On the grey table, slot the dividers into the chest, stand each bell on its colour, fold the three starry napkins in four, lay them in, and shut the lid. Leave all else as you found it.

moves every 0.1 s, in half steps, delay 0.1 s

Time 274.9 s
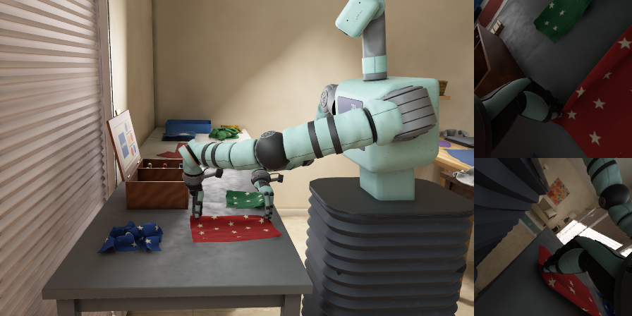C513 R527610524503593464507463407000t515535606i518541605m507542607e571581615 L473611520503593463507463407000t512468605i518459605m503461606e524546466

R501498504512500502500t498483499i501520501m499517499 L503496505512500502500t502515500i501484500m500479500
R503500505512500502500t499478499i500519500m499520499 L501498503514500502500t501519501i500479500m501482500
R503500505515500500500t499483499i500514499m500515499 L503498505515500500500t500514501m501487499
R503498505515500500500t500492499i500506499m499507499 L503498505515500500500t500506500i500492500
R502498507514500502500t500498500m500502500 L503498505514500502500i500498500
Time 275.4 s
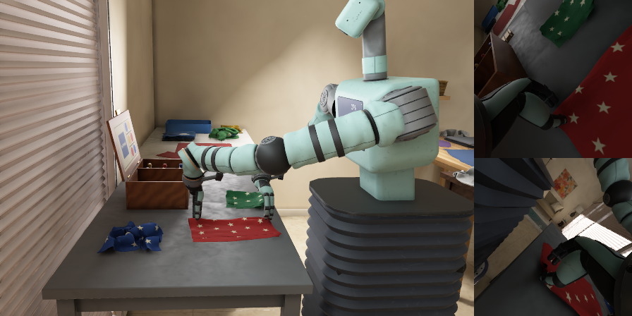C513 R527611526502597476507476403034t513516604i518562606m504562605e566579616 L472611522502597475507475403033t513484605i518437605m504439606e524549462

R501498504512500502500 L503498505514500502500
R501500504510500501500 L501496503512500502500
R501500503508500500500 L502498501508500500500
R502498501506500500500 L504498501504500499500
hold
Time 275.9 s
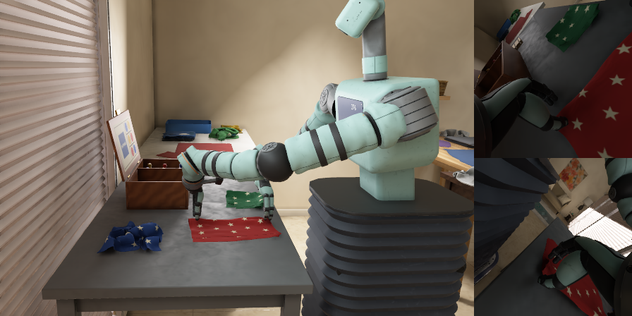C513 R527612528501599485507485401036t513515604i518563605m504563605e563577617 L472611524501599485508485401035t513484605i518437605m504437605e525551459

hold
hold
R501480498502506501500t500496500i500504500m500504500 L504482495506496502500t500505500i500496500m500496500
R497464495504512499500 L505466489510490503500e493496454
R490458493505518497500t500496500 L511460478511484504500e495494434
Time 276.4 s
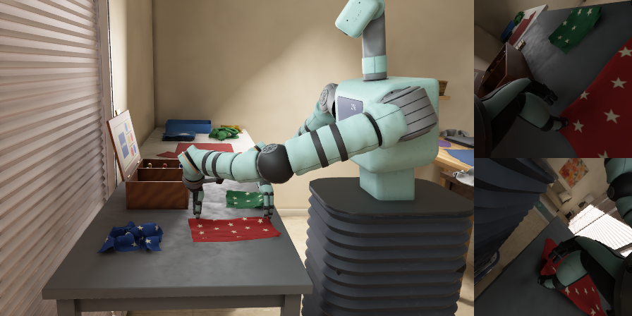C513 R527609528501599487504487401039t513514604i518565605m504565605e563577617 L472609523501599488510488401039t513487605i518435605m504435605e525551457

R483462493501522496500 L516462469512478502500
R483474495499526496500m500501500 L518472468513474500500
R485484495497530495500 L520484470511470499500
R483488495495530496500e514516490 L521490467509470499500
R481490494495530496500e512518487 L521490465509470499500
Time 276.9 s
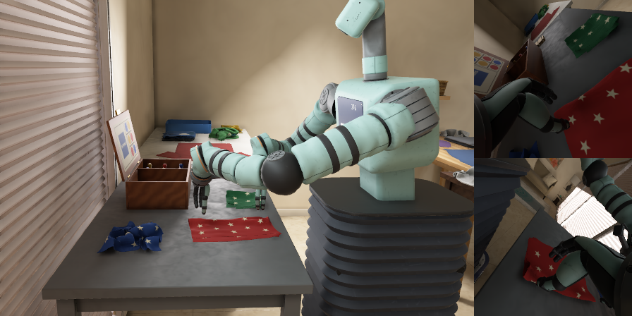C513 R522602527502599487480487403044t513511604i518567605m504568605e560576617 L477602516501600499534499406043t513489605i518433605m504433605e526551438

R479490493495530494500e509516486 L521490465509470499500
R477490493495530494500 L522490463509470499500
R477490493495532496500 L521488465511470499500
R477492493495532496500 L523490467511470499500
R477494493497530495500 L521492473509468499500
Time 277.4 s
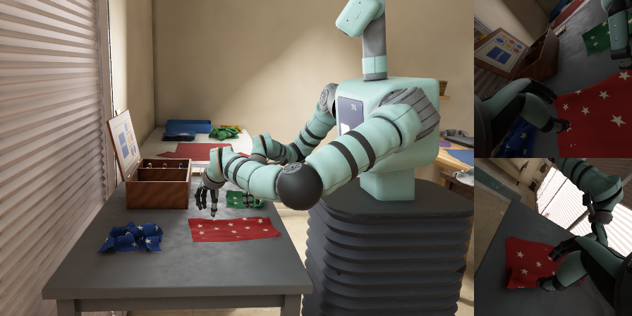C513 R515600525502598480449484416044t513511604i518567605m504568605e563581612 L483600506500600510562507422043t513489605i518433605m504433605e534554420

R477494493497530495500 L520494477509468499500
R477494493497530495500 L519496479507470498500
R478496491497530495500 L522496482508470496500
R478498491498530493500 L525498487508470496500
R478500491500530494500 L526500489506470494500
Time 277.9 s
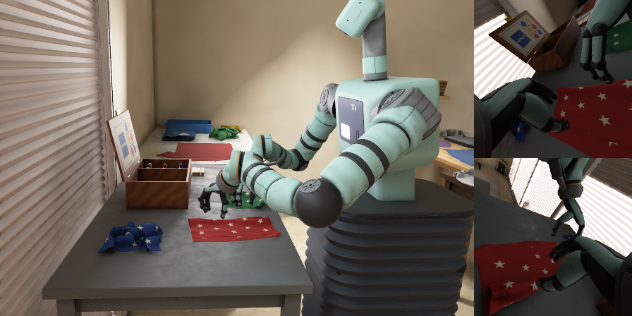C513 R508600523502597478428486432044t513511604i518567605m504568605e563585606 L487599501499599516581510442043t513489605i518433605m504433605e540559414

R478500491500530494500 L527500494506468494500
R478500491498530493500 L530502497506468494500
R476500490498530493500 L528502498508470494500
R476498490500530494500 L525502499508470494500
R478498491499528496500e499516456 L523502501506472495500
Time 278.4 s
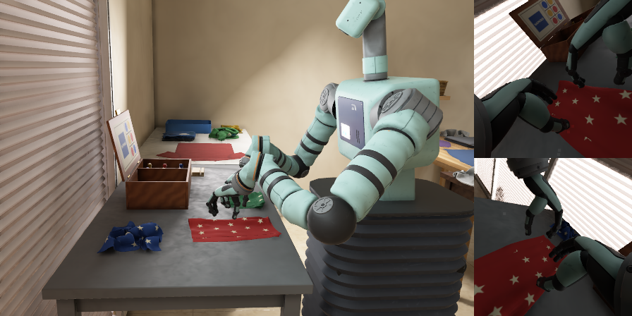C513 R501600520503597475409492459044t513511604i518567605m504568605e562590594 L495600500499597524596508472043t513489605i518433605m504433605e548569415

R481500492499524496500 L521502500504476495500
R489500495499516496500 L516500501503482497500
R493498496501510498500 L510500501503490499500
R496496499500506500500 L506498502500496500500
L502498501500498500500
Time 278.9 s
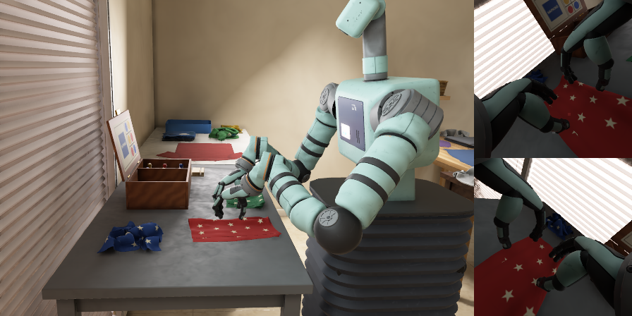C513 R497601518502597474404495472044t513511604i518567605m504568605e562592588 L499601500498596526599506487043t513489605i518433605m504433605e551573417

hold
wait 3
R502498501 L501496503
L501498503
hold
hold
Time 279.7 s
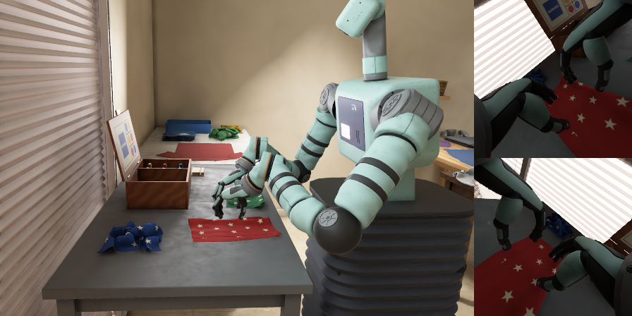C513 R497601518502597474404495473044t513511604i518567605m504568605e562592588 L498601500498596527599506487043t513489605i518433605m504433605e551573417

hold
R501506503500498500500 L504506501498498499500
R500516506502496501500 L505516504498496499500
R498526508502496501500 L507526504498494499500
R498534508502494501500 L507534504496490499500
R498536508504494501500 L508534507496490499500e507516517
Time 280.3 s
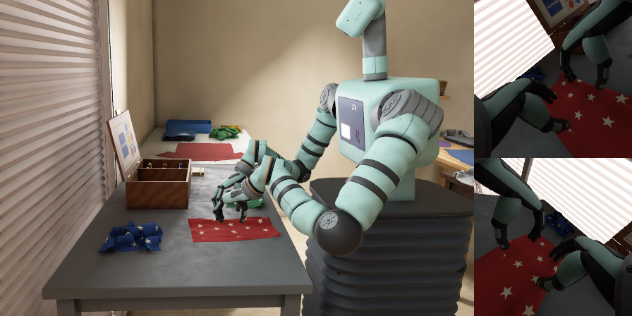C513 R497605519503597475405495470044t513511604i518567605m504568605e563592590 L499605501498597525599505490043t513489605i518433605m504433605e552576419

R498532508504494501500 L509530505496492501500e506512514
R498522506 L505522504497494501500
R499512504500498500500 L504514501498496499500
hold
hold
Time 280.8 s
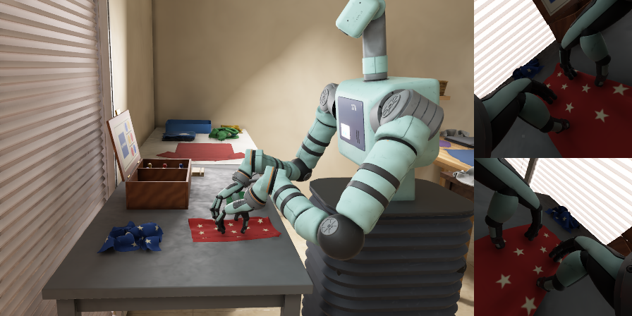C513 R496613521503597477406495466044t513511604i518567605m504568605e564591593 L500613502497598522600504497043t513489605i518433605m504433605e554579422

hold
R503498499 L502498501
R503502499 L502500501
R503502499 L502502501
R503502499 L501504503
R503502499
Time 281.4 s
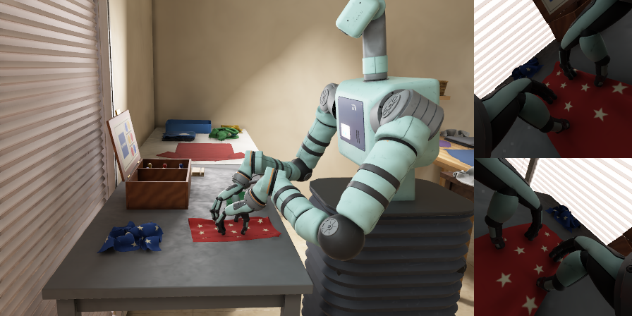C513 R496614521503597477406495466044t513511604i518567605m504568605e564591593 L500614502496598522600504497043t513489605i518433605m504433605e555580423

R501504498 L502504501
R500504500 Lm500499500
R502504501
L500502500
Lm499500500
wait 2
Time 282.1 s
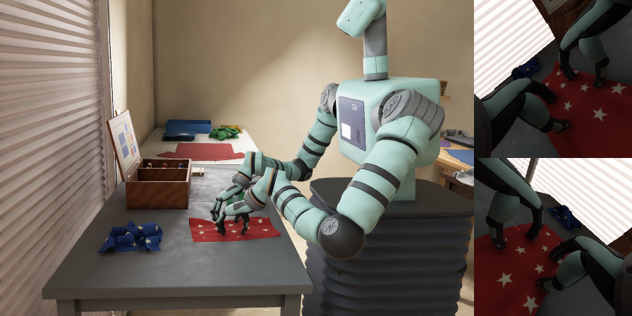C513 R496614521504597477406495466044t513511604i518567605m504568605e564591593 L500614502497598522600504497044t512489605i518433605m503433605e554579423

Rt500503500i500497500m500497500 Lt500497500i500503500m500502500
Rt500505500i500495500m500495500 Lt500495500i500505500m500505500
Li500505500
R500502500t500505500i500495500m500495500 Lt500495500i500505500m500505500
Rt500505500i500495500m500495500 Lt500495500i500505500m500504500
Ri500495500m500495500 Li500505500m500504500
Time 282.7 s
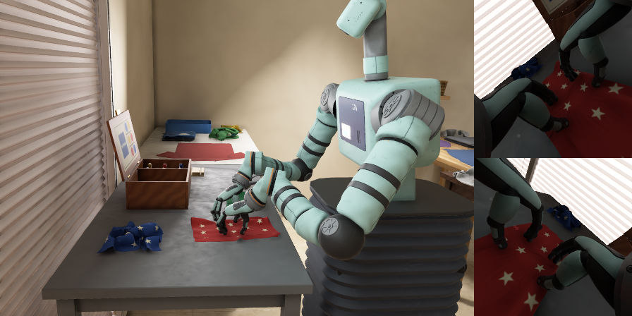C513 R496614521504597477406495466035t513514604i518561605m504563605e564591592 L500614502497598522600504497035t513486605i518439605m503438605e554580423

R502504501t500504500i500495500m500495500 L502504501t500495500i500505500m500504500
Rt499504500i500495500m500495500 Lt500495500i500505500m500504500
Rt499504500i500495500m500496500 L501502498t500495500i500505500m500504501
R500502500t499505500i500495500m500496500 Lt500495500i500506500m500504501
Ri500495500m500496500 L501504498t500495500i500506500m500505500
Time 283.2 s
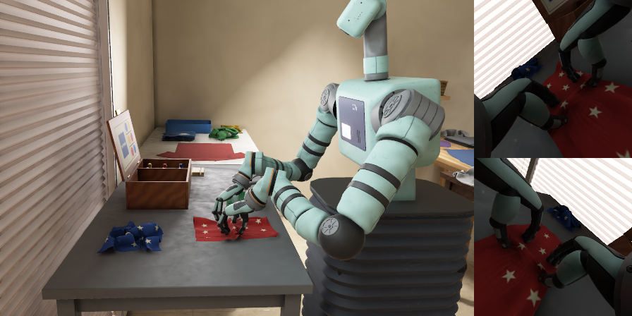C513 R496614521503597477406495466023t513519605i518553605m504556605e564591592 L500614502496597522600504497022t513481605i518448606m503443605e554580423

R500504500t500505500i500495500m500496500 Lt499494500i500506500m500505500
R502504501t500505500i500495500m499496500 Lt499494500i500506500m500505500
Rt500505500i500494500m499496501 Lt499494500i500506500m500505500
R501502503t499505500i500494500m500496501 Lt500494499i500507499m500505500
Rt499505500i500494499m500496500 Lt500493499i500508498m500505500
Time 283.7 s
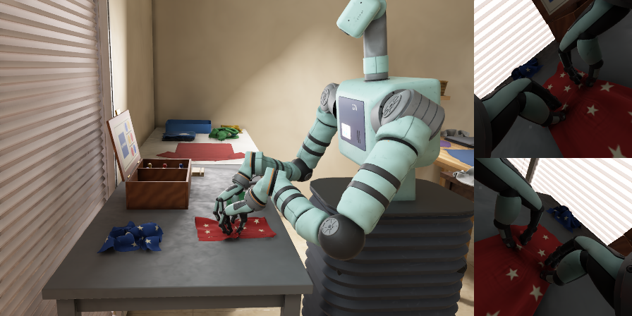C513 R496614521503597477406495466011t513525605i518545606m504550605e564591592 L500614502496597522600505497010t513475605i518455606m504448605e555580423

R501504503t500506500i500494498m500501500 Lt500493499m500501500
Rt500506500i500495499 L503502499t499494500
Rt500507499 Lt499494500
Rt500508497i499496498m500497499 L503504499t500494498i499506498m500503499
Rt501515494i498490496m500493498 Lt501486495i498511495m500506498
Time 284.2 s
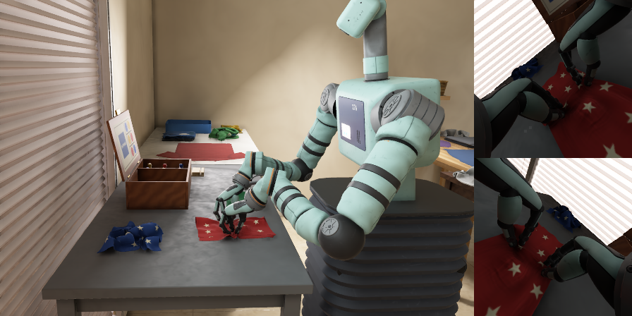C513 R496614521503597477406495466006t513528605i519542605m504551605e564591592 L501614502496597522600505497004t513471606i519459605m504449605e555580423

Rt502521491i497487494m500492497 Lt501479491i497515493m500509497
L501502498t501478491
hold
R500502500m500496499
R500504500t501519493i494489495 L501504498
Li497515493
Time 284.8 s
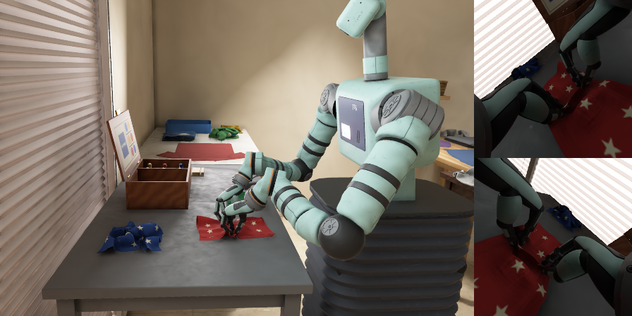C513 R496614521503597477406495466000t514531604i522540605m504546603e564591592 L501614502496597522600504497000t513470605i518459605m504456604e555580423

Rt501520493i495487494m500496499
Ri499485493 L501502498
hold
Rt503519492 L501504498
hold
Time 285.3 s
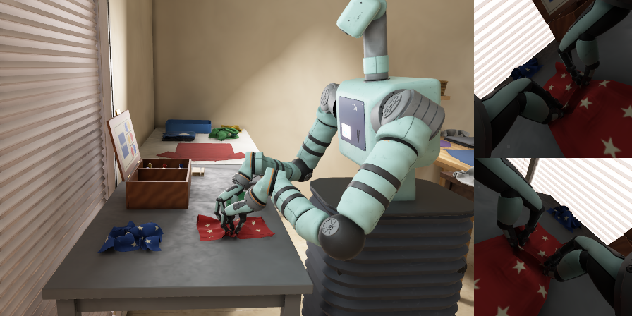C513 R496614520503597477406495466000t512531604i517543606m503546604e564591592 L500614502496597522600504497000t513470605i519460605m504456603e555580423

hold
R499504504
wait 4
R501494504 L501492498
R501482504 L501480498
R499464502502500501500 L503464499
R502450501 L503452499
R502446501 L503446499
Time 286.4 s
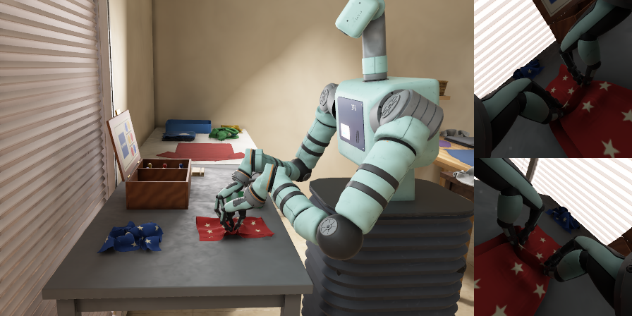C513 R496611521504597477406495466000t512532604i517543606m503546604e563591592 L500610502497597522600504497000t512470605i519460605m504456603e554579423

R501446503 L502444501
R499444502 L502444501e479488506
R499446502 L500444500500498500500e477486507
R499446504 L497446503e477486514
R495446509503500499500 L495448511
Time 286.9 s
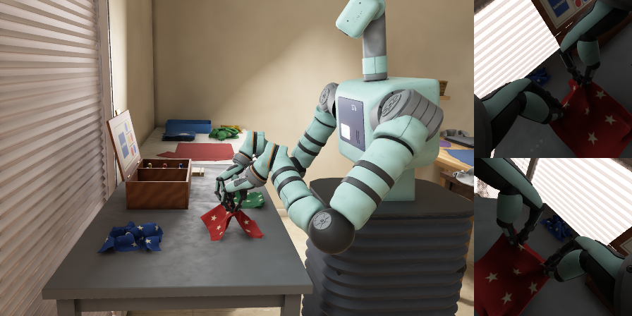C513 R496595521503597478406495466000t512532604i517543606m503546604e555589590 L500594502496597522600504498000t512470605i519460605m504456603e548576426

R490450518501502498500 L486452519500502500500
R483458526500504500500 L480460525500504500500
R479470533500504500500 L473470532500506500500
R476476537498506499500 L468478536502506501500
R475482540498506499500 L467484538502506501500
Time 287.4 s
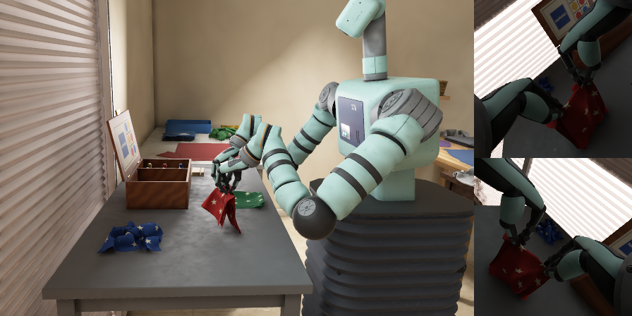C513 R492585526503597478405496468000t512532604i517543606m503546604e550585592 L495584508497597522600504495000t512470605i519460605m504456603e542572432

R475486540500506500500 L467488538502506501500
R475488538499506502500 L470488535502504501500
R480488531499504502500 L477490528501504503500
R485492522500504500500 L483492520501504503500
R491494514 L490494512
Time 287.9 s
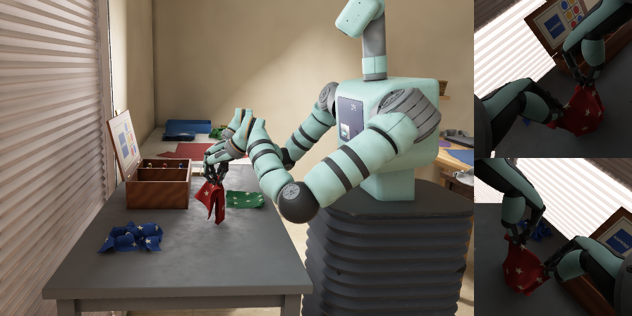C513 R485581537502597476404496473000t512532604i517543606m503546604e549582597 L486581518498597523599504490000t512470605i519460605m504456603e535568441

R498494506 L496498505
L500498500
hold
hold
hold
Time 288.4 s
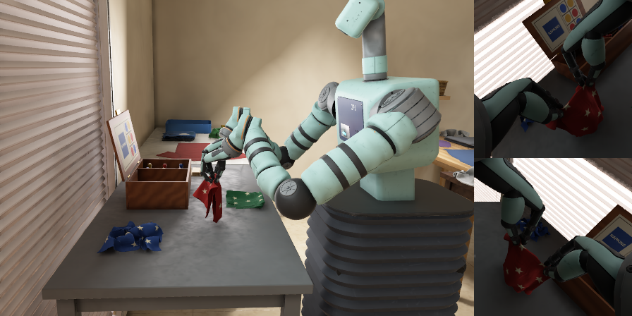C513 R483581539502597476404496474000t512532604i517543606m503546604e548581598 L484581520498597524599505490000t512470605i519460605m504456603e534567442

hold
hold
R503498499 L503498499
R504504499501500504500 L507504498499502502500
R511510499500500508500 L511510499500502506500
